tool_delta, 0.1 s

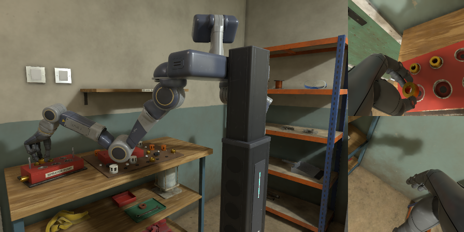R 531 284 1443, 0 100 0, -67 0 74, 96, tips 15 -12 123, 21 106 124, 4 106 125, -13 107 122, -28 104 102. L -577 301 854, 1 100 0, 95 -1 -31, 23, tips 15 -26 124, 24 -64 125, 6 -64 126, -10 -42 56, -22 -41 51. Base. Camera 398, 0 13 99, 100 0 0

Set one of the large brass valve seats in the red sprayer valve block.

R500500500 L498500514500500500485t501486496i499508498m500507498r500500500l501501501 B500500500
